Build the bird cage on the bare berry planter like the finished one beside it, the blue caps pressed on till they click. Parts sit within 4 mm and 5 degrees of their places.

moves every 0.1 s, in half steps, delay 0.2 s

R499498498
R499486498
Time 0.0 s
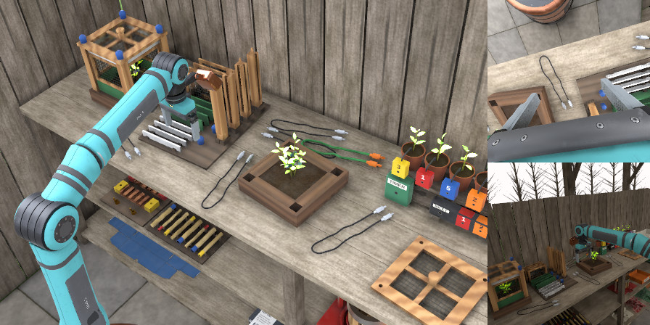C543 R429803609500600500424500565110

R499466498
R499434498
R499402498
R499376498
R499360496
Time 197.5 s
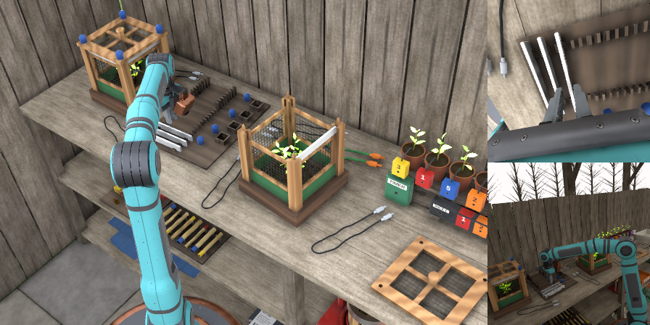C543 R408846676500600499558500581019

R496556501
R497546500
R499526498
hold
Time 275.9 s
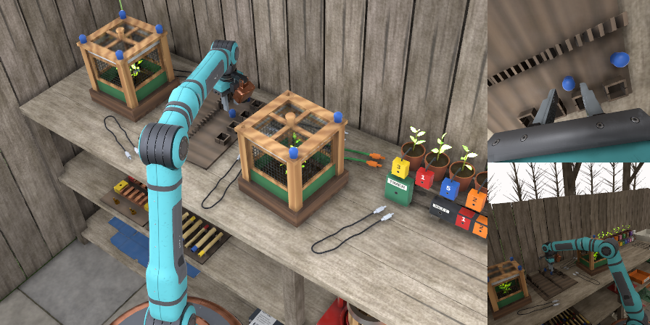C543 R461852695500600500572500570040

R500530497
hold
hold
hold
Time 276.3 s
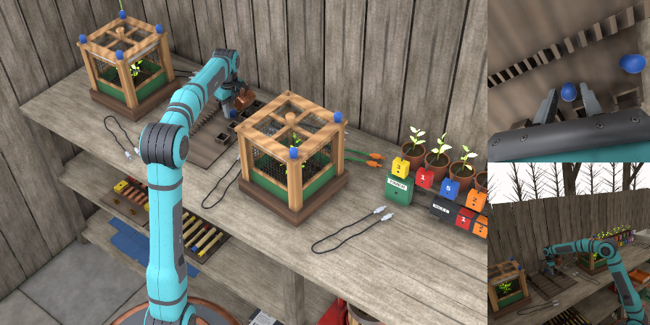C543 R461858695500600500572500570040

hold
R500496497500500500469
hold
hold
hold
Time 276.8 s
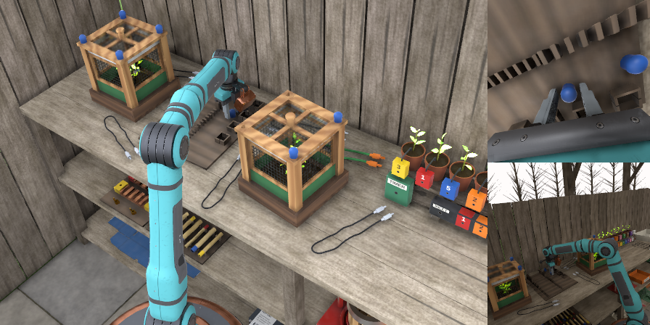C543 R461859695500600500572500570025

R500486497
R500470497
R501440493
R500410486
R498388470
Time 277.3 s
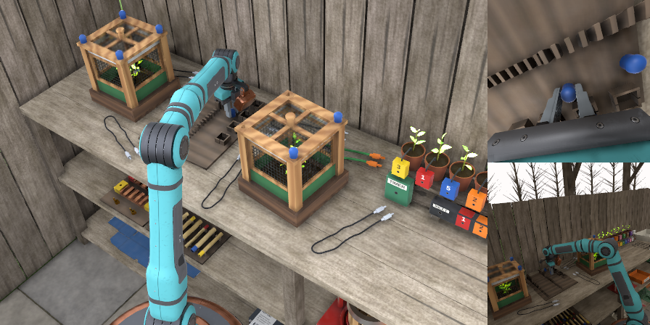C543 R461856695500600499572500570024

R496374452
R496376432
R496382418
R496390404
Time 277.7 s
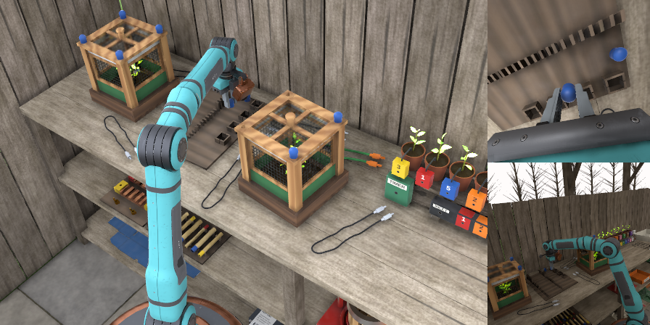C543 R461840691500600500572500570024

R494398394
R495406387
R500410383
R504414381
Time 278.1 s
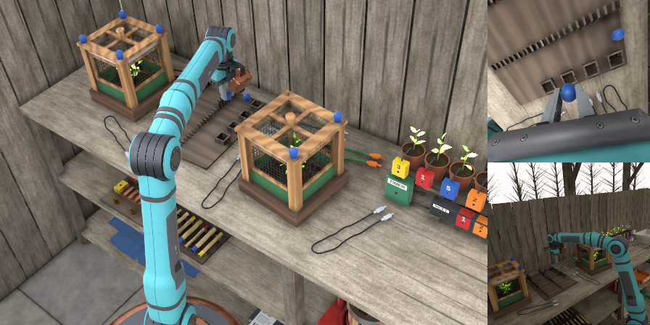C543 R460824678500600500572500570024

R505414380
R509418378500500500500
R517420377
R522422377
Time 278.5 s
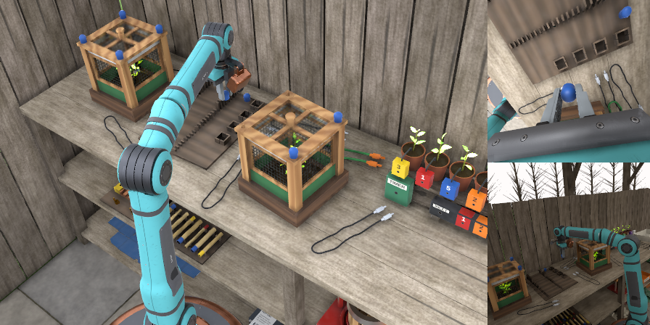C543 R461809658500600500572500570024

R528426377
R532430375
R536432374
R538438372
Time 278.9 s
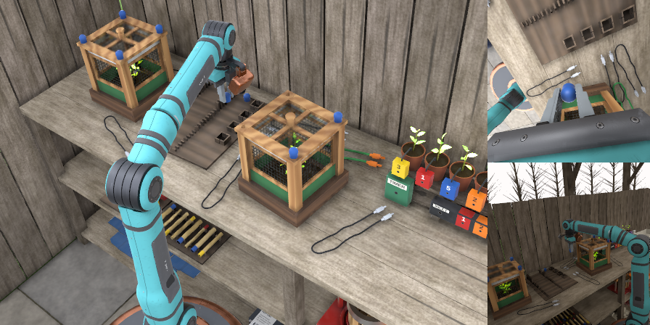C543 R464797639500600500572500570024

R539446371
R540460372
R540476375
R535496395
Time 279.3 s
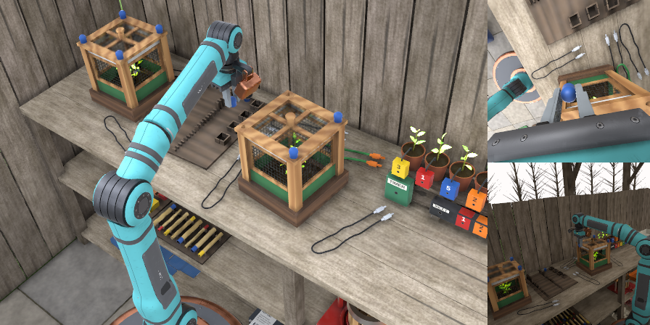C543 R470789621500600500572500570024

R527514423
R516522454
hold
hold
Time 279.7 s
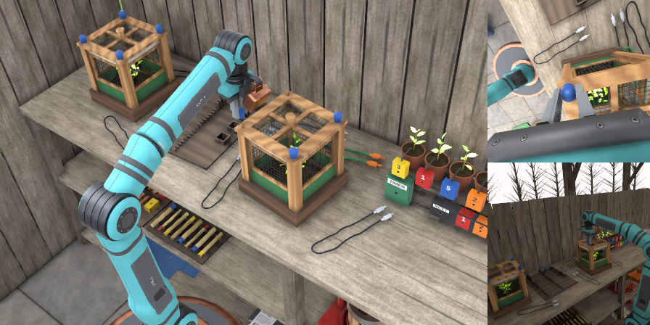C543 R476787604500600500572500570024

hold
hold
hold
hold
hold
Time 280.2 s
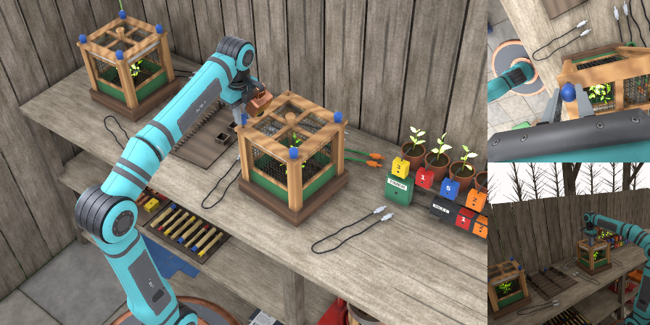C543 R477789601500600500572500570024

R496500499
hold
hold
R499498499
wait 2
R499500499
R499502499
R499510499
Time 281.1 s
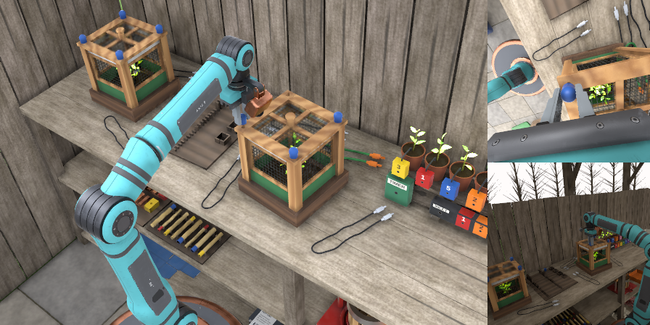C543 R476789602500600500572500570024

R499516499
R499522499
R499524499
R499522499
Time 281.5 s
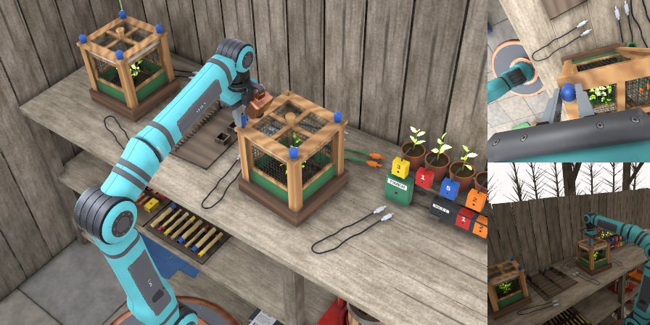C543 R476792602500600500572500570024

R499520499
R500520497
R500526500
R500526500
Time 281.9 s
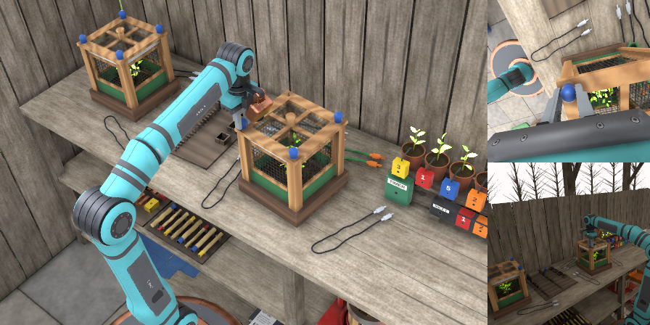C543 R476794602500600500572500570024

hold
R500514500
R500504500
R500502500
hold
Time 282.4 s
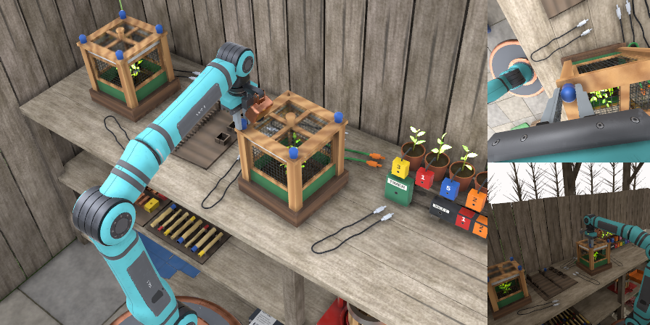C543 R476794601500600500572500570024

hold
hold
R499498499
hold
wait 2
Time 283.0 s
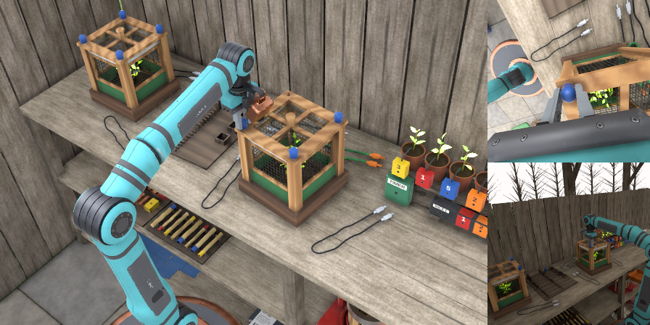C543 R477794602500600500572500570024

R497498497500500500516
hold
hold
hold
R499490499
